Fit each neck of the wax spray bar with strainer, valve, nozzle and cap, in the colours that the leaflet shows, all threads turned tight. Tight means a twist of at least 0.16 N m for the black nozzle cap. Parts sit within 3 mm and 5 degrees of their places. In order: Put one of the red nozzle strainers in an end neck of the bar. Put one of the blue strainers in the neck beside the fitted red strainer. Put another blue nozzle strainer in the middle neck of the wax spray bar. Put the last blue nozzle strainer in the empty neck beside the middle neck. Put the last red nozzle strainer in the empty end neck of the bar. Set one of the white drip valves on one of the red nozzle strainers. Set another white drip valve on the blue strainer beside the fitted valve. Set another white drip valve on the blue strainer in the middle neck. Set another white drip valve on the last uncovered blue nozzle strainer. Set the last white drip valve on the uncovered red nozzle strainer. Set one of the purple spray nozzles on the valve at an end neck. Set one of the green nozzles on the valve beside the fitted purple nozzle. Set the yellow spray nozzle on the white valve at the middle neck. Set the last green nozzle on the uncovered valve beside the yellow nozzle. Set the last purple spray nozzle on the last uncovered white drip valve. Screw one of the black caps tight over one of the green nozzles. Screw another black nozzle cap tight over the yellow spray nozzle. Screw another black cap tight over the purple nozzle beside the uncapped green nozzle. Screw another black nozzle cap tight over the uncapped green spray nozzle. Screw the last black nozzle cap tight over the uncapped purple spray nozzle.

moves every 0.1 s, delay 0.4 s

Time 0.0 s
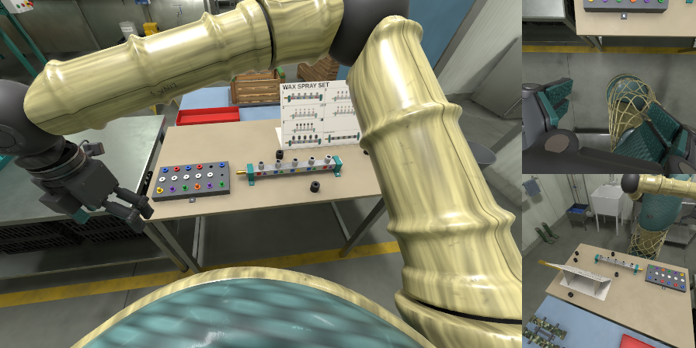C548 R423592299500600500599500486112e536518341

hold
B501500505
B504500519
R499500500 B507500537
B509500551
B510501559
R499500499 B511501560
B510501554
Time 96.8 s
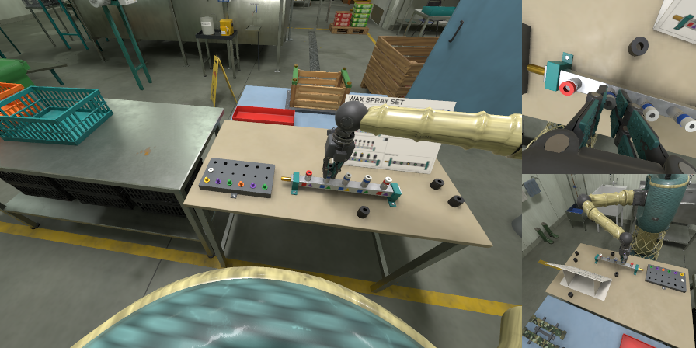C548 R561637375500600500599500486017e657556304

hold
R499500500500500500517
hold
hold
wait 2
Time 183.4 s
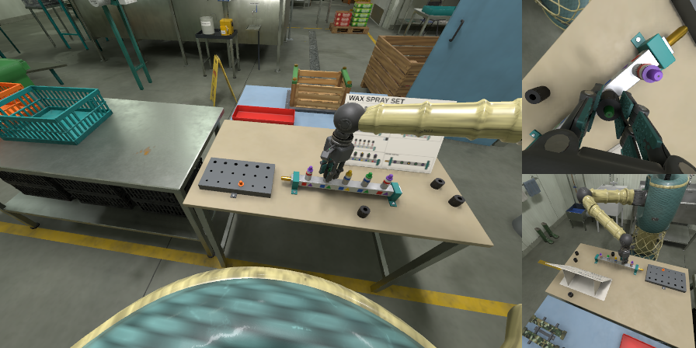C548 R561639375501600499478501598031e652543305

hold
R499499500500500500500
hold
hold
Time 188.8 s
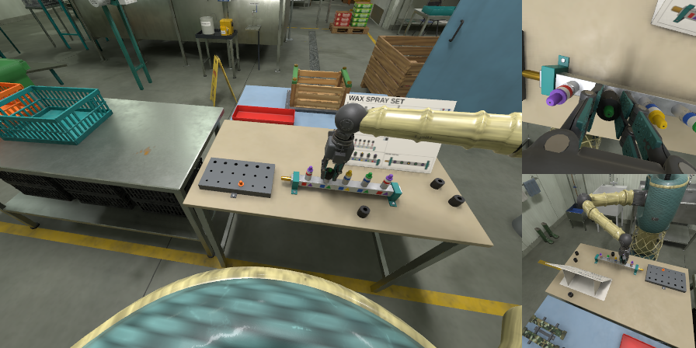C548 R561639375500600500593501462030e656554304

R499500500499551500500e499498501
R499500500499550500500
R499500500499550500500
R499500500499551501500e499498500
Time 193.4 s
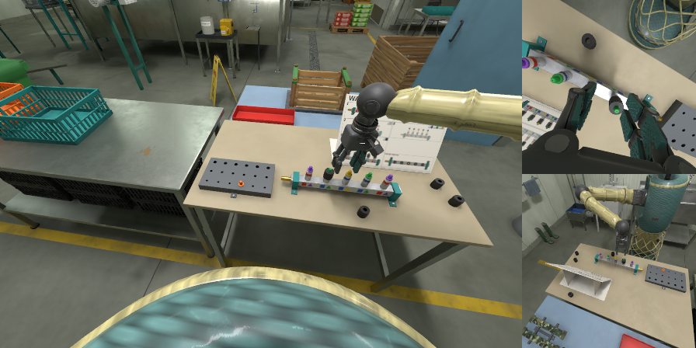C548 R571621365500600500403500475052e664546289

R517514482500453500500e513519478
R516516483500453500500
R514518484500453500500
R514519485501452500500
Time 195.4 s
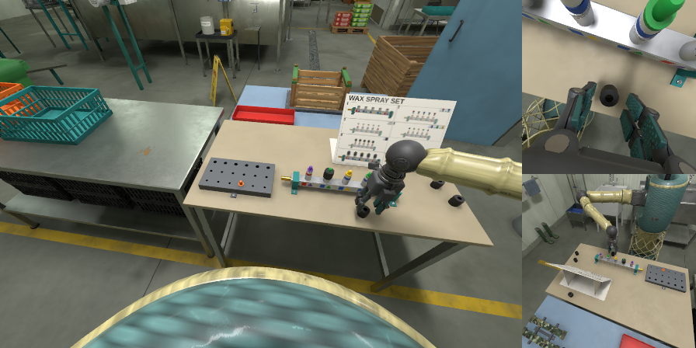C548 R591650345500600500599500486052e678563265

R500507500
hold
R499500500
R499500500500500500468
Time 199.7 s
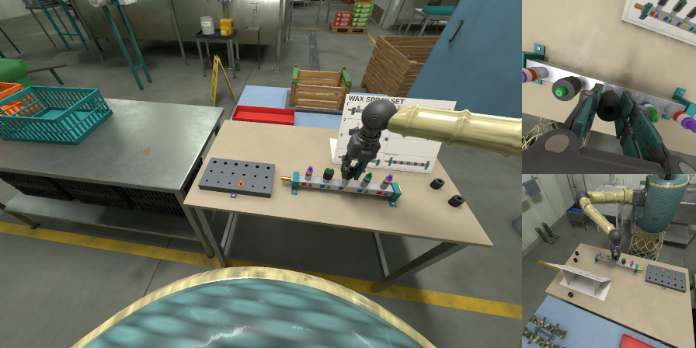C548 R579635373500600500599500486031e665555290

R499505500
R499504500
R500502499
R499500500
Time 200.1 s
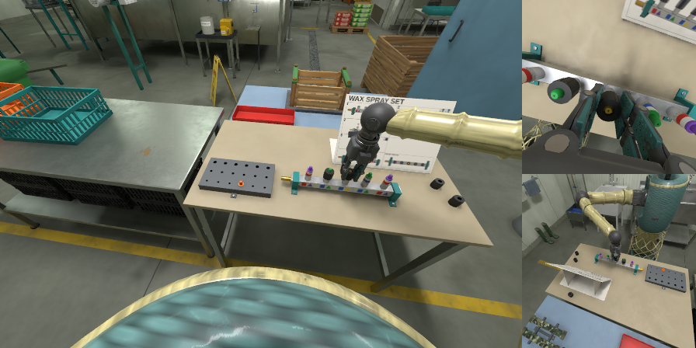C548 R579637373500600500599500486031e665555291

hold
hold
hold
hold
hold
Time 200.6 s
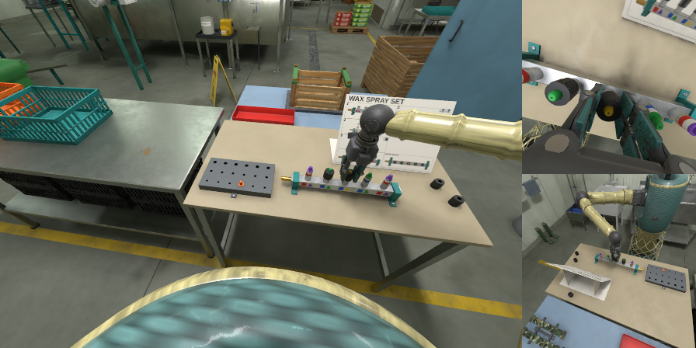C548 R579638373500600500599500486031e665556291

R500500499500522500500
R500501499500544500500
R499501499500550500500
R499501499500550500500e500500500
R499501500499551501500
R499501500499551501500
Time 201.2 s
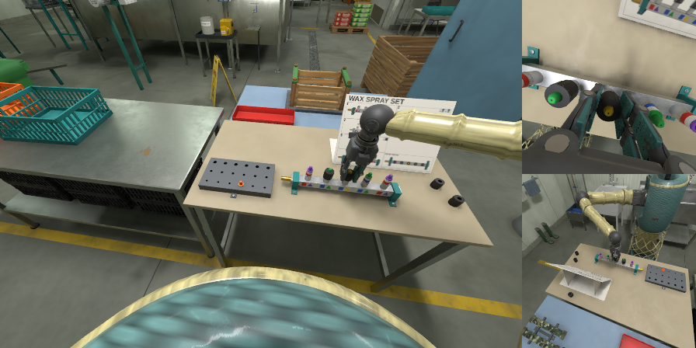C548 R579638373500600500593500463031e665555291

R499501500499551500500e500498500
R499501500499551500500
R499501500499551501500
R499501500499551501500e500499500
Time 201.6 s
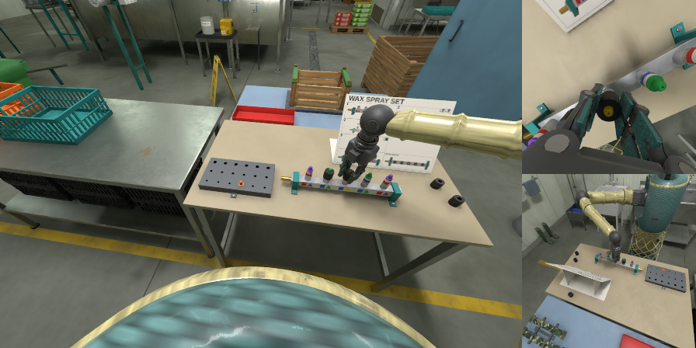C548 R579638373500600500541500409031e664553291

R499501500499551501500
R499501500499551501500
R499501500499550501500e500500500
R499501500499550501500
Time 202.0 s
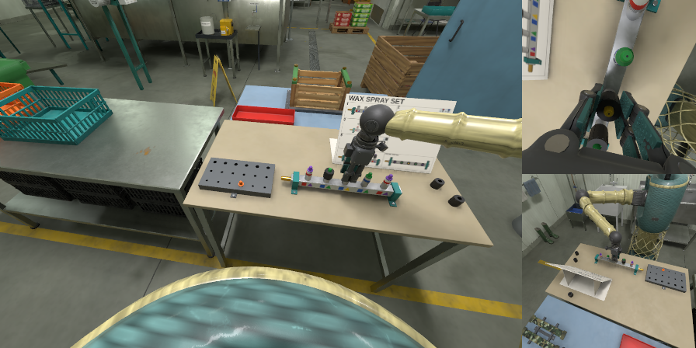C548 R579638373501600501465501406031e664552291

R499501500499551501500
R499501500499551501500e500498500
R499501500499551501500
R499501500500551502500
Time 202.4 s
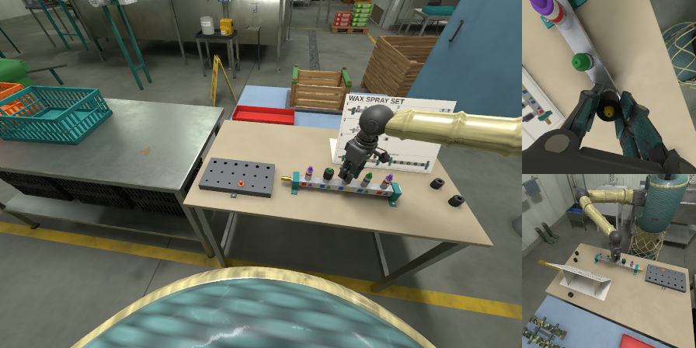C548 R579638373501600501409501458031e664551291

R499501500500550502500e501500498
R499501500500550502500
R499501500500551502500
R499501500500551502500e501500498
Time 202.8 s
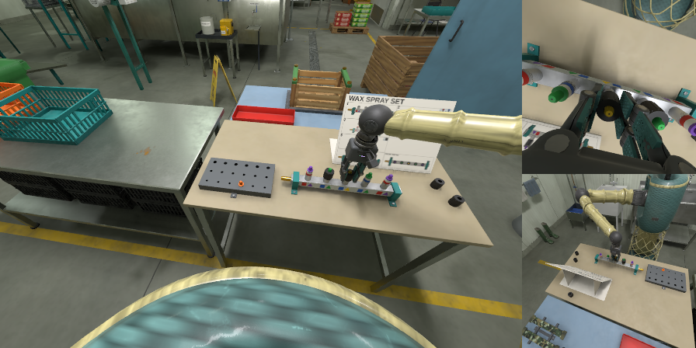C548 R579638373501600500406501534031e663549292

R499501500500551501500
R499501500500551501500
R499501500500549501500e501501499
R499501500500533501500
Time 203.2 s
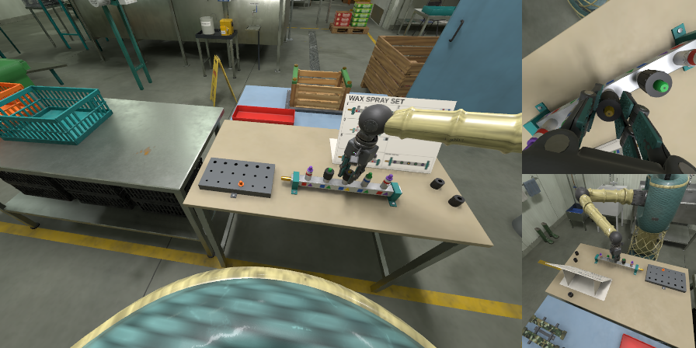C548 R579638373501600500457501590031e663548292

hold
R499501499501502501500
hold
hold
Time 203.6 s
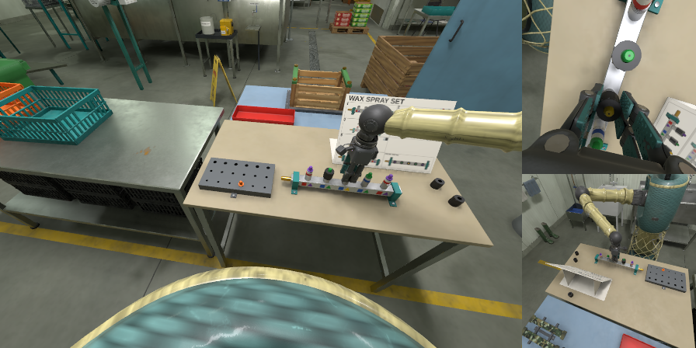C548 R579639373501600499529500596031e662547292

R499500500500500500500
hold
hold
hold
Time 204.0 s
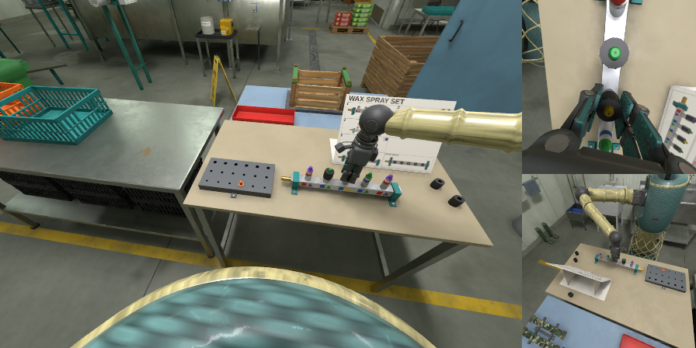C548 R579639373501600499534500594031e662547292

R499500500500500500500
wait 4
R499500500500500500512
hold
hold
hold
R500499500501491501500
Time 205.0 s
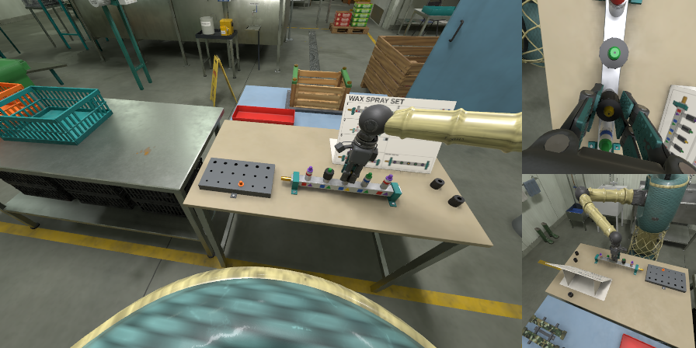C548 R579639373501600499534500594031e662547292

R500500500501474501500
R500501499500462500500
R499501499500455500500
R499500500501451500500e502506499
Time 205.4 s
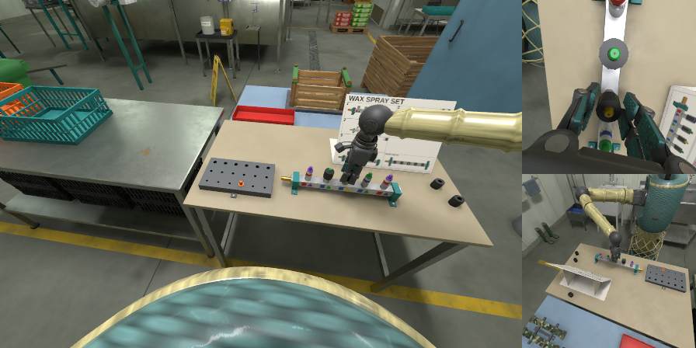C548 R579639373501600499533500595043e663547292

R500499500501450500500
R500500499500450500500
R500500500500450500500
R499500500501450500500e501506500
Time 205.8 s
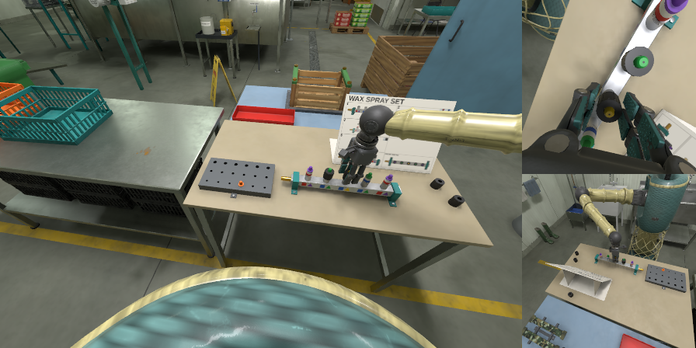C548 R579639373500600500473500596043e663549291

R499499500501450500500
R500500500501450500500
R500500500500450500500
R499500500500450499500e501504500
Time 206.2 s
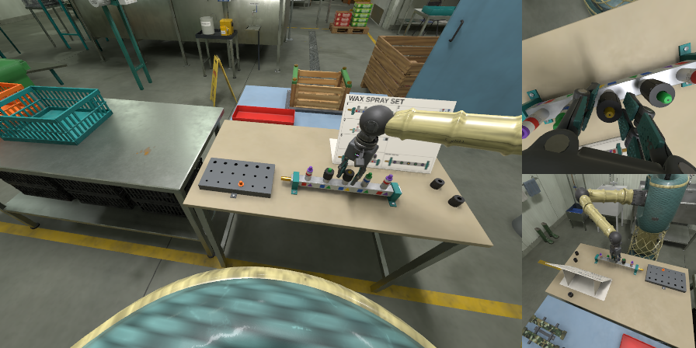C548 R579639373500600500414500550043e664550291

R499500500501450500500
R500500500501450500500
R500499500500449500500
R499499500500449500500e501504500
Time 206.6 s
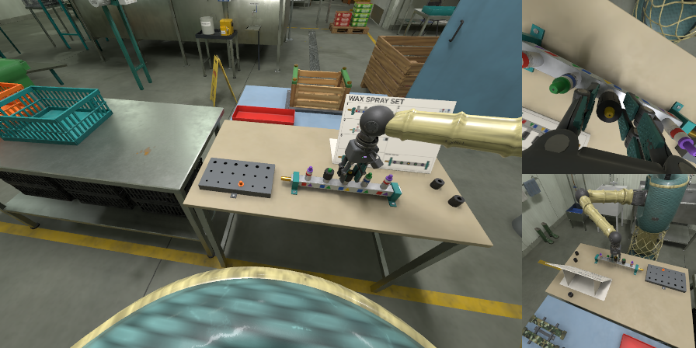C548 R579639373500600500403500476043e664552291

R499500500501450500500
R500500500501450500500
R500500500500450500500e501504500
R499500500500450499500
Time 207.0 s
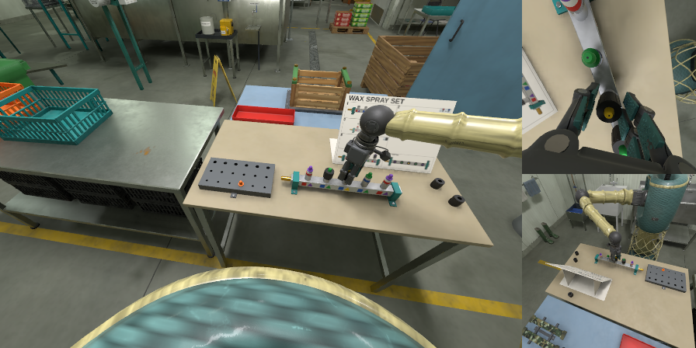C548 R579639373500600500448500415043e664553291

R499500500501450500500
R499499499501450500500
R499499499500450500500e501504500
R499500500500453500500
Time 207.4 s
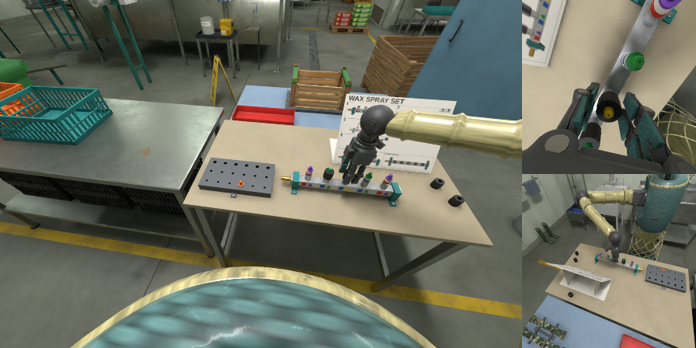C548 R579639373500600500522500402043e665554291

R500500500500471500500
hold
hold
R499500500500500500477
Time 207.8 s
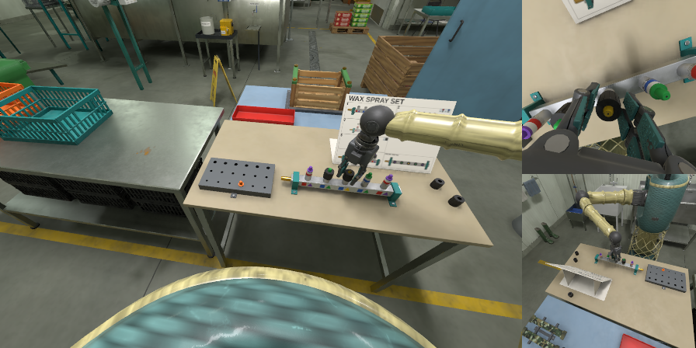C548 R579639373499600500583500445043e665555291

hold
hold
hold
R500499500500504500500
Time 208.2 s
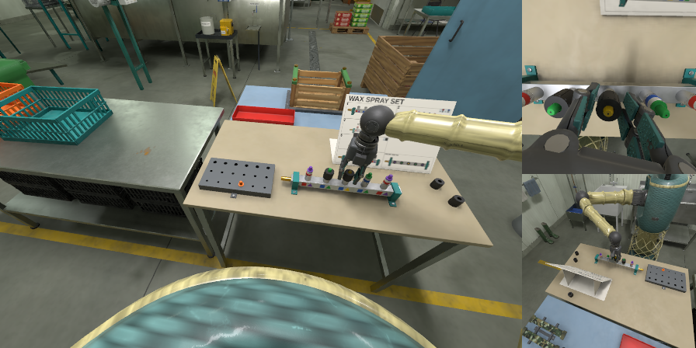C548 R579639373499600500592500460043e665555291

R500500500500522500500
R500500500500541500500e500498499
R500500500500548500500
R500500500499550500500e499499501
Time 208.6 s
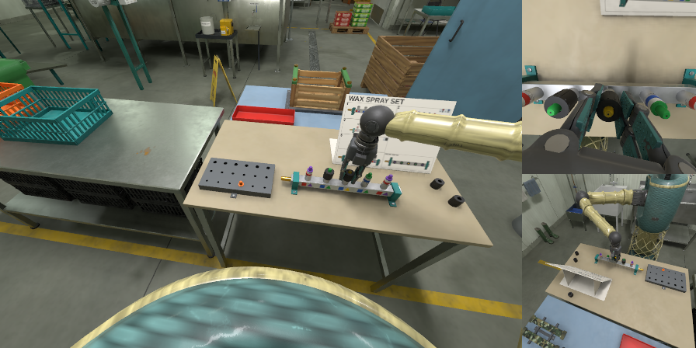C548 R579639373499600500591500459031e665555291

R500500500499550500500
R500500500499550500500
R500500500499551500500e499498501
R500500500499551500500
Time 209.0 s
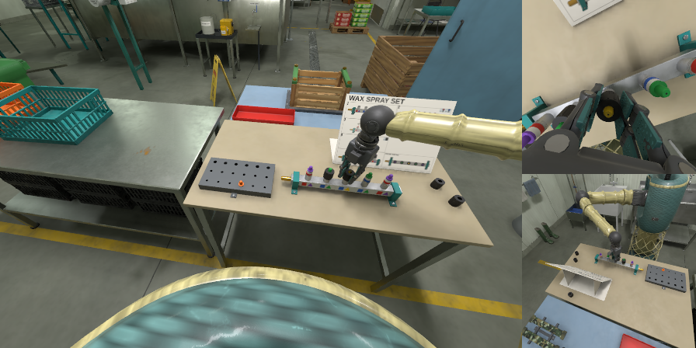C548 R579639373500600500552501415031e665554291

R500500500499550500500
R500500500499550500500e500500501
R500500500499551501500
R500500499499550501500
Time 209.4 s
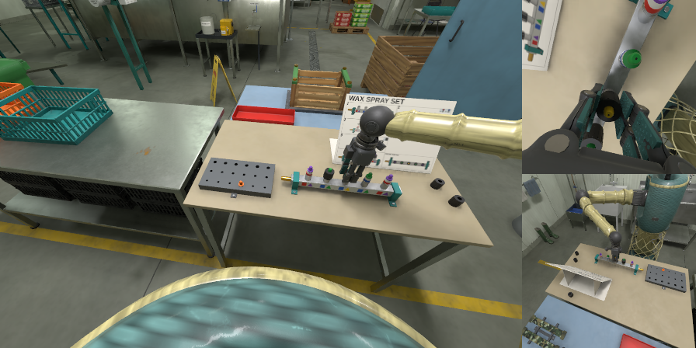C548 R579639373500600501477501403031e665553291

R500500499499550501500
R500500499499551501500e499498500
R500500499499551501500
R499500499499550501500
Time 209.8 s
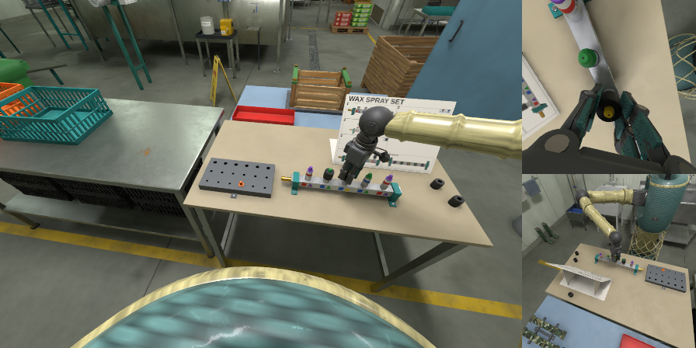C548 R579639373501600501416501446031e664552291

R499500499499550502500e500498499
R499500499499550502500
R499500499499550502500e501501499
R499500499500550501500
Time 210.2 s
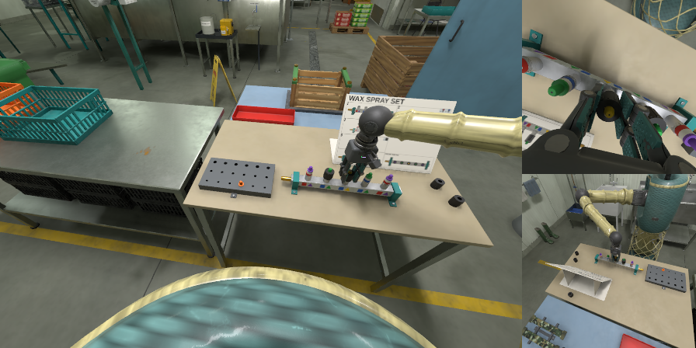C548 R579639373501600501402501521031e663550292

R499500499500551501500
R499500499500551501500e500499499
R499500499500550501500
R499500499500546501500
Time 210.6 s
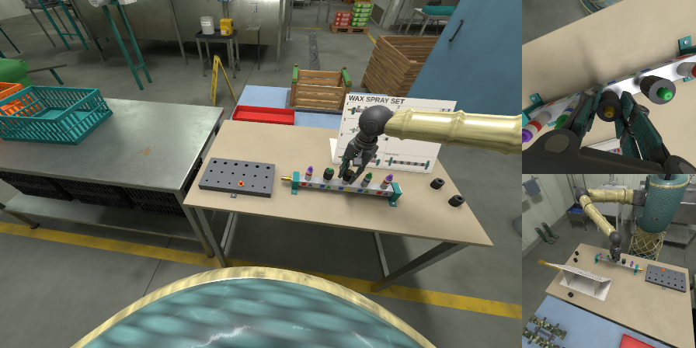C548 R579639373501600500444501583031e663549292

R499500500500529501500
R499500500500510501500
hold
hold
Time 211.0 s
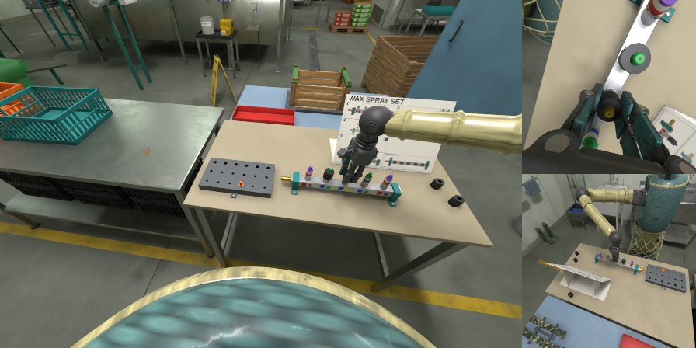C548 R579639373501600500517500599031e663548292

R499500500500500501512
hold
hold
R499499500
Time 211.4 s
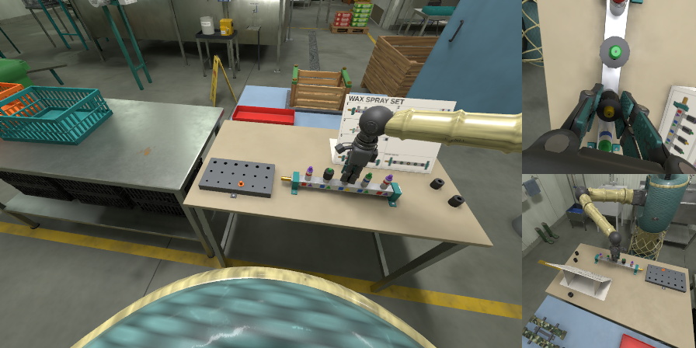C548 R579639373500600500534500594031e663547292

R499499500500488500500
R499499500500468500500e501504500
R500500500501454500500
R500500500501450500500
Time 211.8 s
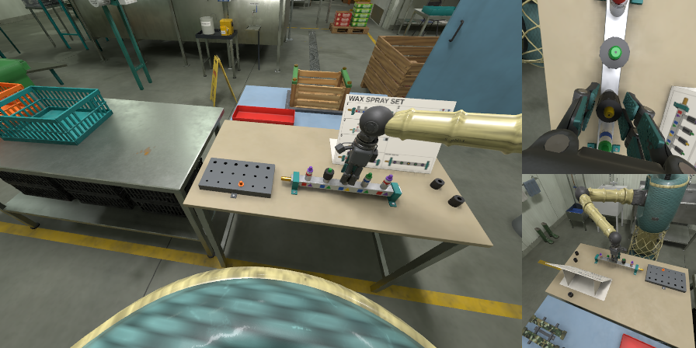C548 R579639373500600500534500594043e663547292

R500500499501450500500
R499500499500450499500e502507500
R499500500500450499500
R500500501501450500500
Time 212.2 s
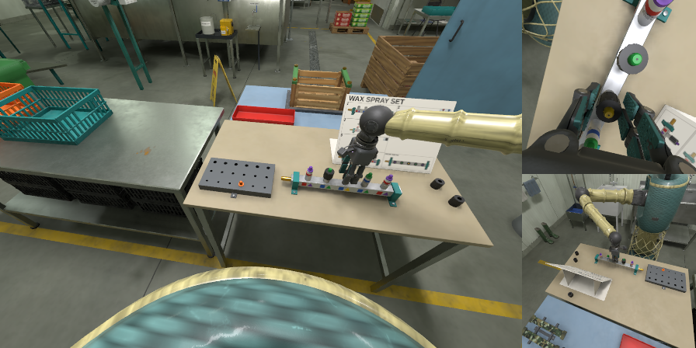C548 R579639373500600500483500598043e663549291

R500499500501450500500
R499499499500450500500
R499500500500450500500
R500500500500450500500e502506499
